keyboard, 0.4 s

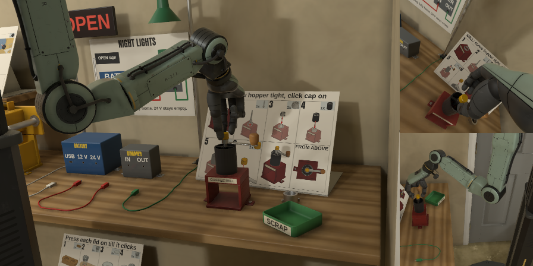R 41 286 1105, -1 100 0, 38 0 93, 36, tips 20 28 149, 31 83 150, 8 83 150, -13 49 80. Camera 494, -2 25 97, 100 8 0

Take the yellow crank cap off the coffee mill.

> f4 x11 thumb 0 6 -1 index 0 -3 -1 middle 0 -3 -1 ring 1 0 -2
